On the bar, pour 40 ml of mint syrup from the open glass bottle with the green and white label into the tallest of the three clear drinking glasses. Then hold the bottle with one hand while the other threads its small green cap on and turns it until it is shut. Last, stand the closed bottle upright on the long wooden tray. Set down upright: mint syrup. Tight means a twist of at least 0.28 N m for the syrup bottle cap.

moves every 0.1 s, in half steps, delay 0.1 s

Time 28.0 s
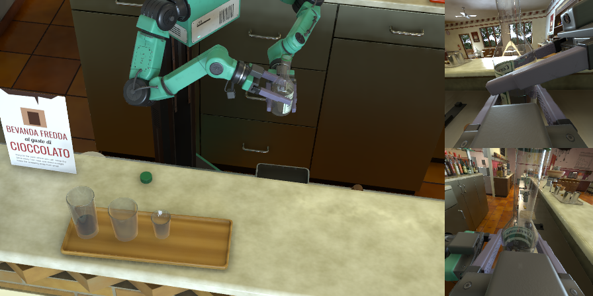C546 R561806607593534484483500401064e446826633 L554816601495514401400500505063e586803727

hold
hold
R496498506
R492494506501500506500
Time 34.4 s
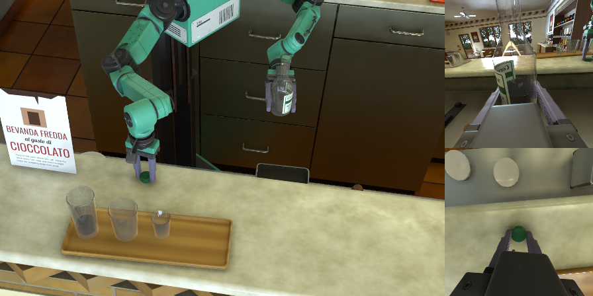C546 R456828542500600500594500466032e436786613 L554816601495514401400500506063e586803727

hold
hold
hold
hold
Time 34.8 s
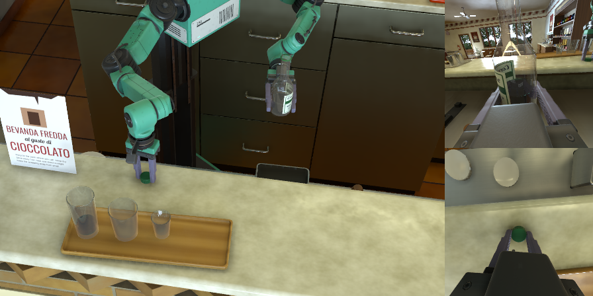C546 R456828542500600500594500466032e436786613 L554817601495514401400500506063e586803727

R500498509
hold
hold
hold
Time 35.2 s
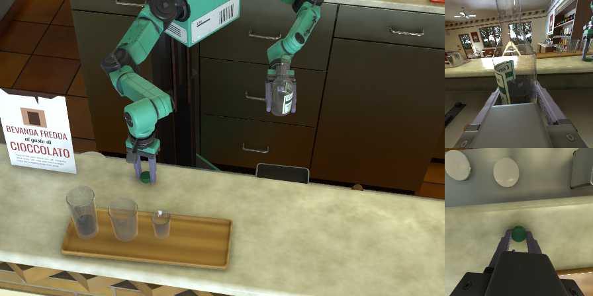C546 R456828543500600500594500466032e436786613 L554816601495514401400500506063e586803727

hold
hold
hold
hold
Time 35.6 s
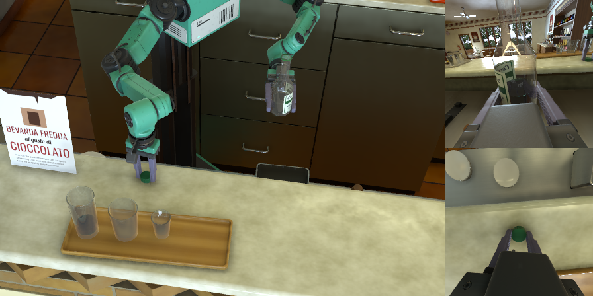C546 R456828543500600500594500466032e436786613 L554816601495514401400500505063e586803727

hold
R500490504
R501480506
R511468515500494500500
